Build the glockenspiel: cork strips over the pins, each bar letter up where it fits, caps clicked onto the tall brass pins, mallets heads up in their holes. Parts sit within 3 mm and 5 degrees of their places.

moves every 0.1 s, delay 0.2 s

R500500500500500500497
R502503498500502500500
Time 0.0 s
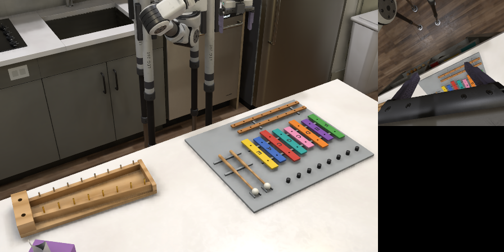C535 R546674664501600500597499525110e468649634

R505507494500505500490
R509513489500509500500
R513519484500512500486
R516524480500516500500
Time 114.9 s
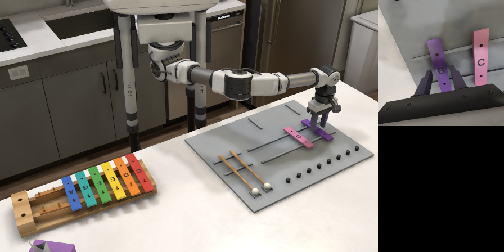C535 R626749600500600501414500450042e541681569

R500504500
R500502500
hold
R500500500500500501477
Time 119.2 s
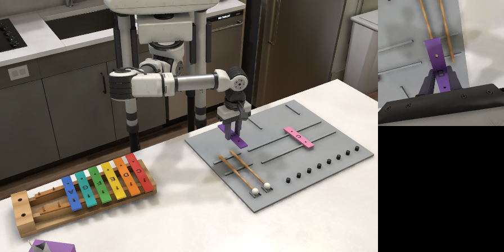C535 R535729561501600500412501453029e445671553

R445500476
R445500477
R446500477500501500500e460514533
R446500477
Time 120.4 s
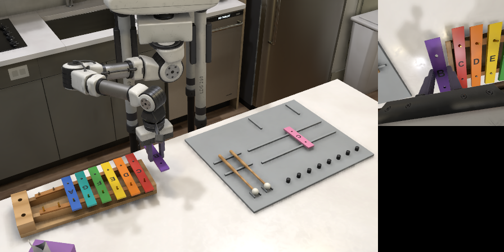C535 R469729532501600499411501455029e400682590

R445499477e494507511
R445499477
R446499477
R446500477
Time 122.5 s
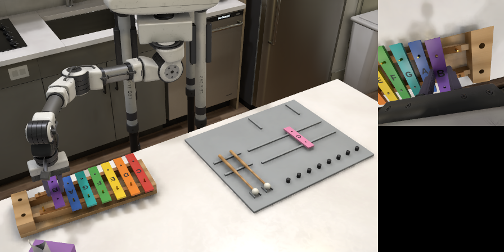C535 R395736500502600499410501457029e399688590

R500505499
R500506500
R500506500
R500506500
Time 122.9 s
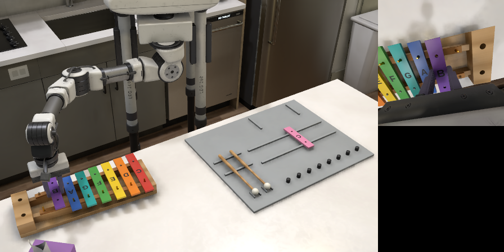C535 R395737500502600499410501457029e399689590

R500506500
R501506500
R500506500
R500506500
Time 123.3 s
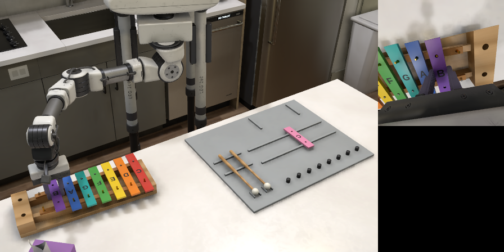C535 R395740500502600499410501457029e399690590

R500506500
hold
hold
hold
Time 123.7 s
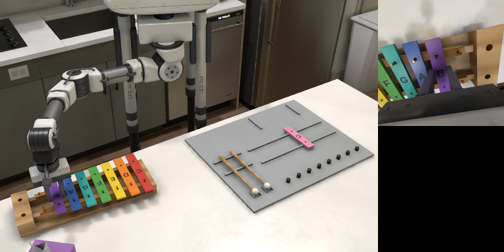C535 R395743500502600499410501457029e399691590

R500500500500500500510
R500500500500500500507
hold
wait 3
R500499500
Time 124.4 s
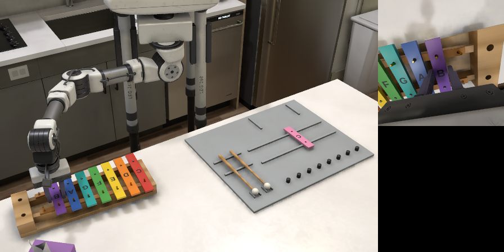C535 R395743500502600499410501457039e399692590

R501491500
R503482501
R511472505
R521469509500500500503
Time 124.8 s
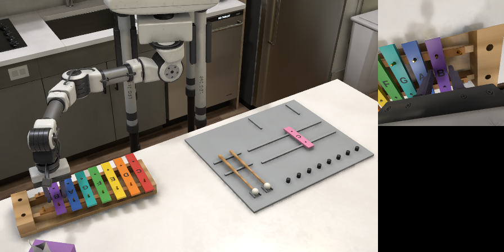C535 R395742500502600499410501457036e399691590

R535475514
R546486519500500500504e494497513
R552496522
R554499522500499500500
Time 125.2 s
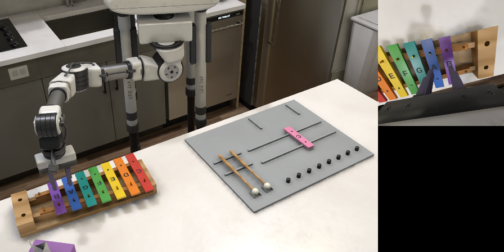C535 R403731503501600498410500457036e398686593

R554501523
R554501523
R554501522501500499500
R554500522501499499503
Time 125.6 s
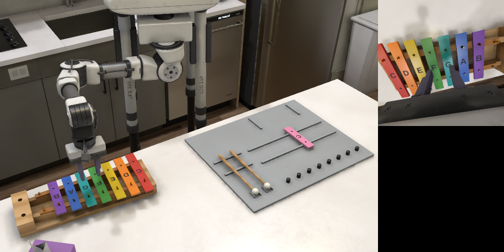C535 R424729512501600498410500456040e396686598

R554500522
R554500522
R554501522e507498486
R554501522500499500500e509499482
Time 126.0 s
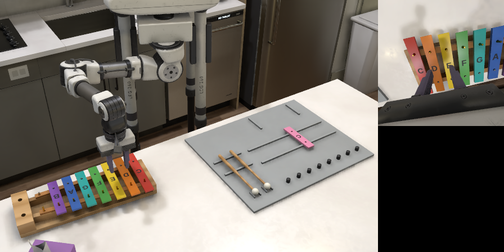C535 R446729521501600499410500456041e396685596

R554500522
R554499522
R553500522
R554500522501499499500
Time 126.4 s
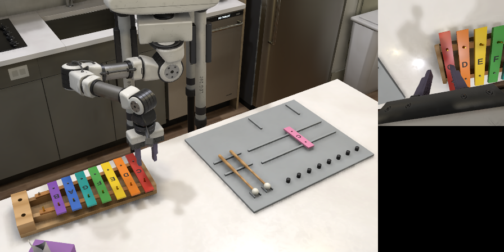C535 R468729530501600499411500455043e400683590

R554500523
R554500523500499500500
R553500522
R553500522500499500500
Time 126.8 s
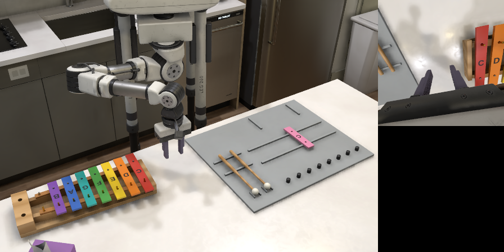C535 R489729539501600500411501454043e408680579

R553500522
R554500522e542493468
R554500522e546494469
R554500522500499499500
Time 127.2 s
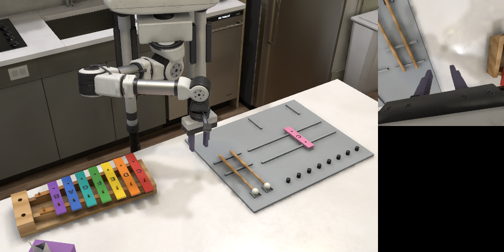C535 R511729548500600499412500453043e422675565

R554500522
R554500522
R554500522
R554500522500499500500
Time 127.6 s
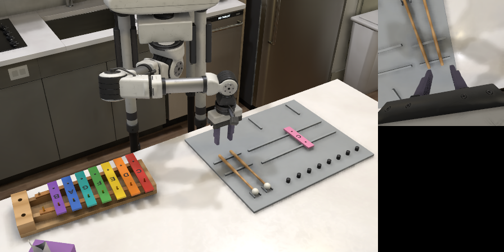C535 R532729558501600500412501452043e442672554

R553500522
R554499523500499499500
R554500523500499499500
R554500522
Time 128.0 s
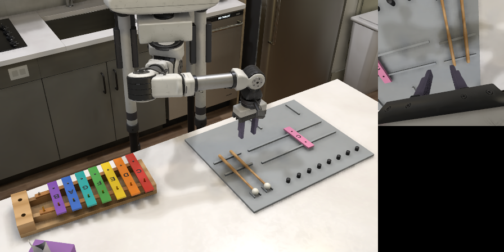C535 R554729566500600500412500452043e466668548

R553500522
R553499522e556505507
R553500523500499499500e555505511
R552501522e553505514
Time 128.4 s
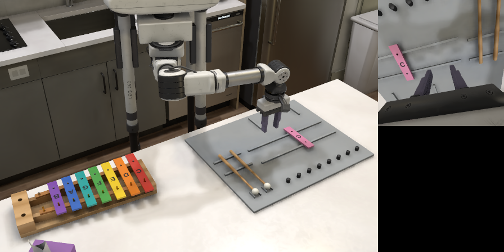C535 R576729576500600501413501451043e489667548

R547503520
R541508517
R530517512
R519524507500499499500
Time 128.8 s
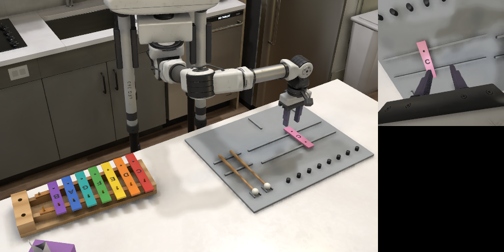C535 R596730584500600501413501450043e511669553

R508526503
R502522501
R500515500
R500509499
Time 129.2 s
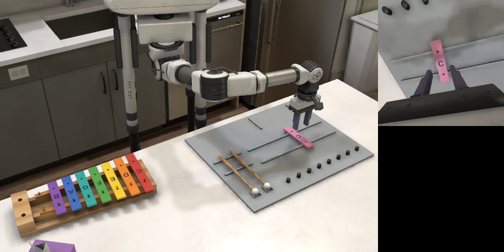C535 R605738588501600501414501450043e520674556

R500504499
R500502500
hold
hold
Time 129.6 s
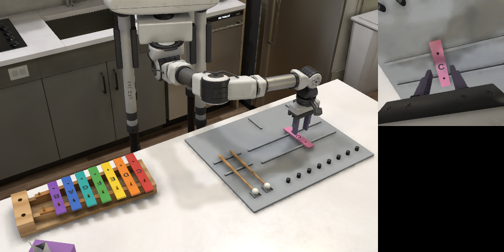C535 R605743588501600501414501449043e520676555

hold
R500506500499500501500
R500512500
R500516500
R500515500
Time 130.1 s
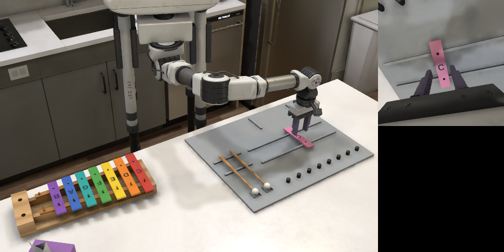C535 R605744588500600500414500449043e521676555

R500512500
R500508500
R500505500
R500504500
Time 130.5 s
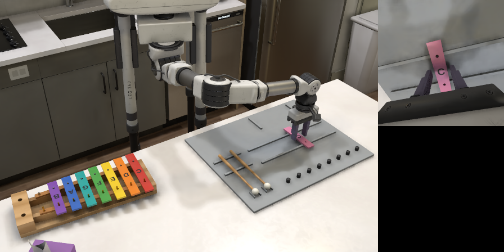C535 R605750588500600500414500450043e522679555

hold
hold
R500500500500500500476
hold
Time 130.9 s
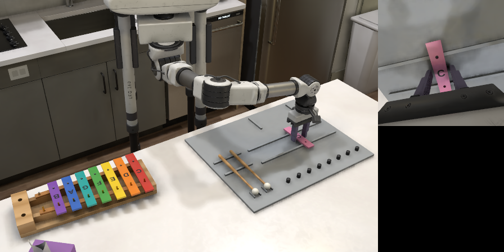C535 R605751588500600500414500450043e522680555

hold
hold
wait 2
R500498500
R500492500
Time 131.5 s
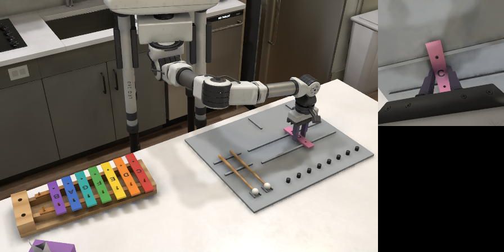C535 R605751588500600500414500450029e522680555

R500485500
R500481500
R500482500
R500486500
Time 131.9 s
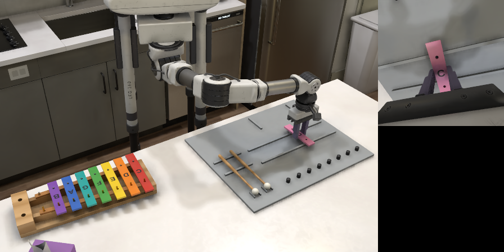C535 R605747588500600500414500449029e521679555

R500491500
R500496500
hold
hold
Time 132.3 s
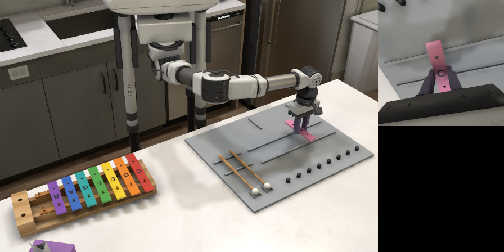C535 R605742588500600500414500449029e521676556

R499491500
R497481499
R488471495
R477469491500501500500
R462476484
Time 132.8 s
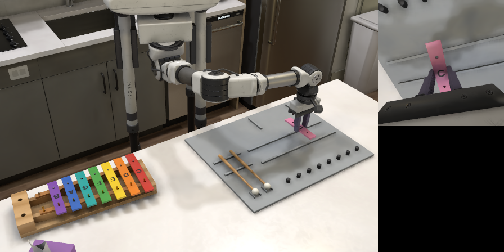C535 R605739588500600500414500449029e520674556

R452487480
R446496477e446498483
R445499477501501501500
R445501477
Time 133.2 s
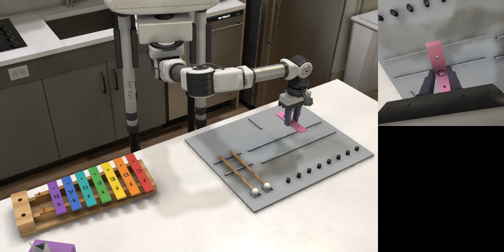C535 R591730582501600500413501450029e506668552

R445501477
R445501477
R445500477
R445500477500501501500
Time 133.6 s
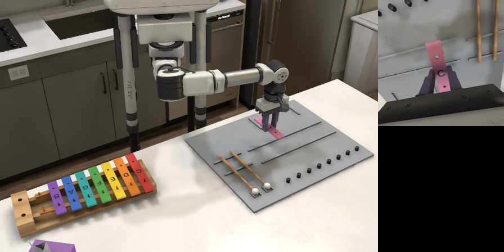C535 R569729573501600500413501451029e483668547

R445500477e440505509
R445500477e441509512
R445500477
R445500477500501500500
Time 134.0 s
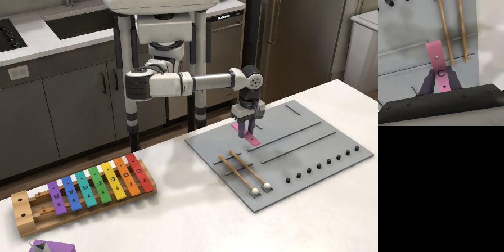C535 R547729564500600500412500452029e458669549

R445500477
R446499477
R445500477
R445500477500501501500
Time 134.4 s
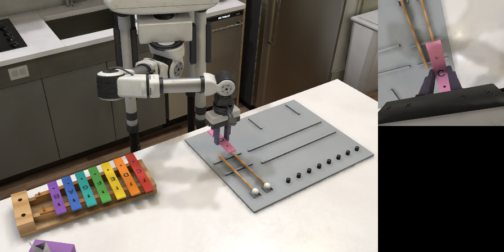C535 R525729554501600499412501453029e434672557

R445500477e460512532
R446499477e464513532
R446500477
R445500477500501500500
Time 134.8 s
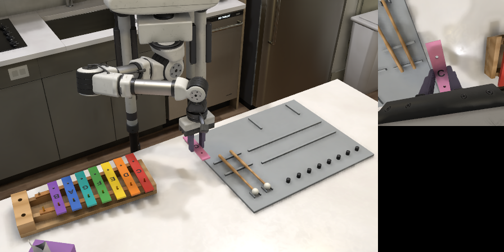C535 R503729545501600499412500453029e416676570

R445500478
R445500478
R446500477
R446500477500501501500
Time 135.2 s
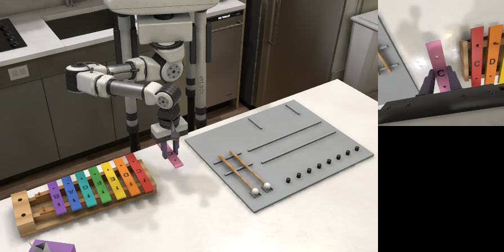C535 R481729536501600499411501454029e404681583

R446500477
R445499477500501500500
R445499477
R446500477e495508508
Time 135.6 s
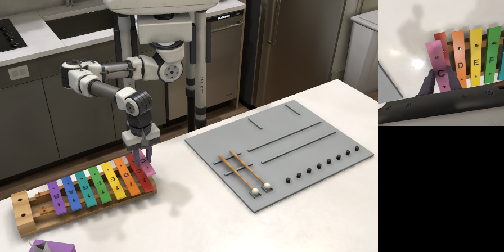C535 R459729526501600499411500455029e398683593

R446500477e497505505
R446500477500501500500e498502504
R445499478
R446499477499501501500
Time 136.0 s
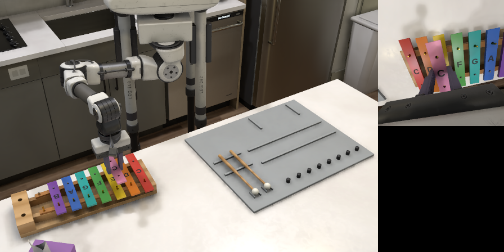C535 R437729517502600499411501455029e396686597

R446499477
R447499477
R448499477500501500500
R451499478
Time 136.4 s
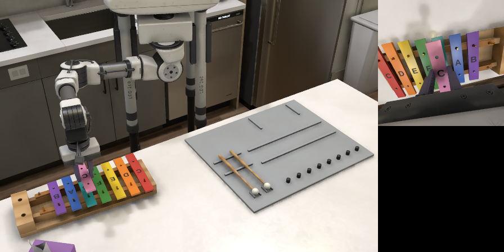C535 R415729508501600499410501456029e397685596

R455499480
R462501483499500501500
R470505486
R480511490
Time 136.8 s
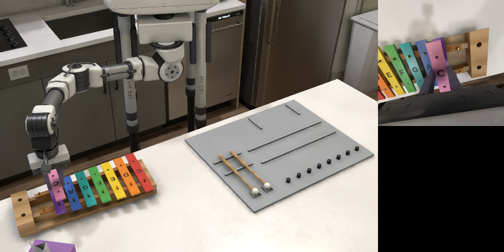C535 R395730500502600499410502457029e400685589

R488515493
R495514496
R499509499
R500504500
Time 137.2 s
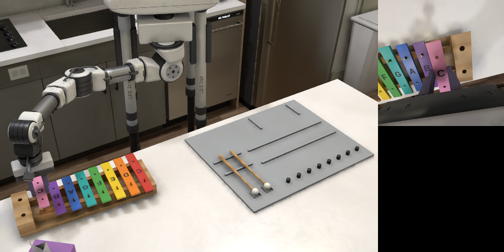C535 R385734495501600499410501457029e403686584

R500501500
hold
hold
hold
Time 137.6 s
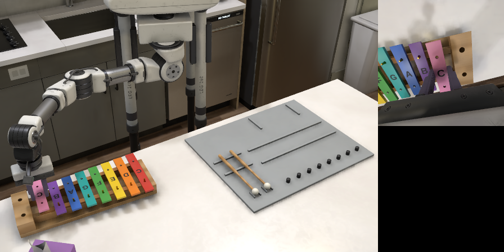C535 R385736495501600499410501457029e403688584

R500501500
R500503499
R500505499500501500500
R500505499
R500506500
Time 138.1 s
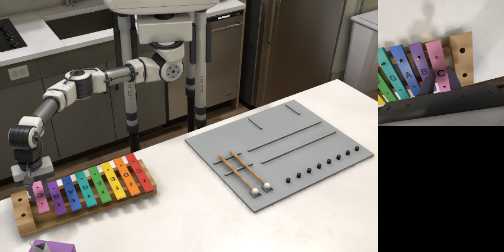C535 R385737495501600499410501457029e403688583

R500506500
R500506500
R500507500
R500506500
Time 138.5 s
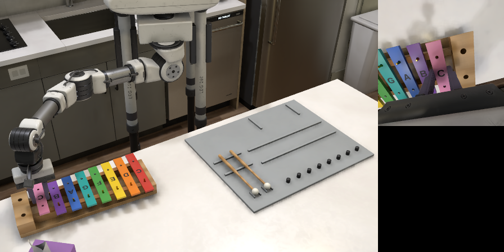C535 R385739495501600498409501458029e403689583

R501506500
R500506500
R500505500
hold
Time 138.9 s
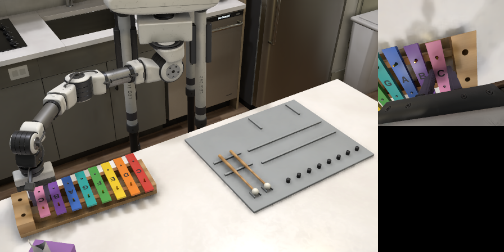C535 R385742495501600499409501458029e403690584

hold
hold
R500500500500500500510
R500500500500500500507
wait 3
